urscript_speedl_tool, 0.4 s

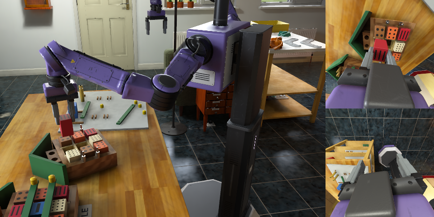R -36 318 1753, 0 100 0, 94 0 35, 94. L -318 434 851, 0 100 0, 90 0 44, 37. Base. Camera 596, 0 42 91, 100 0 0

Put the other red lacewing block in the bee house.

speedl(in_tool([0.000, 0.000, 0.000, 0.00, 0.00, 0.00]), a=5) # right
rq_move(0) # right
speedl(in_tool([-0.018, -0.004, 0.018, 0.01, -0.01, -0.10]), a=5) # left
rq_move(169) # left
set_base([0.000, 0.000, 0.000])
